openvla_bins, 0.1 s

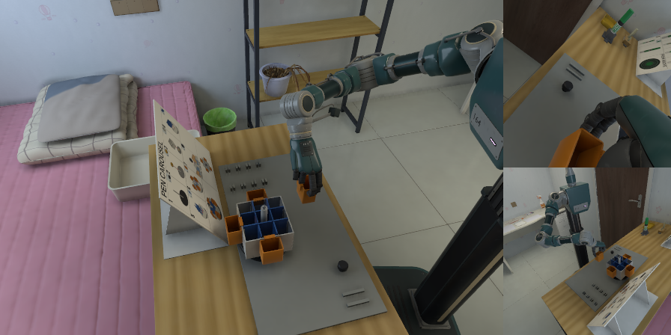R 160 43 976, 2 71 71, 21 69 -69, 51, tips 15 13 124, 24 79 125, 7 79 125, -10 41 58, -22 41 53. Base. Camera 884, -2 -71 -71

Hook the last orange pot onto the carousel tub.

120 140 118 128 129 128 97 128 128 128 128 128 128 128 128 128 128 128 128 128 128 128 128 128 128
